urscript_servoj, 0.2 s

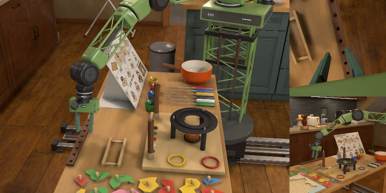R joints 15 81 45 13 42 -45, 1175 -259 42, 25 9 -96, 36 -93 1, 42. Torso joints 816. Base. Camera 2158 505 885, -78 -39 -49, -45 89 0
servoj([0.2596, 1.4055, 0.7821, 0.2239, 0.7407, -0.7833])
rq_move(151)
set_torso([0.816])
set_base([0.000, 0.000, 0.0000])

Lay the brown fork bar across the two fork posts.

servoj([0.2727, 1.4363, 0.7305, 0.2564, 0.7438, -0.8010])
set_base([0.000, 0.000, 0.0006])
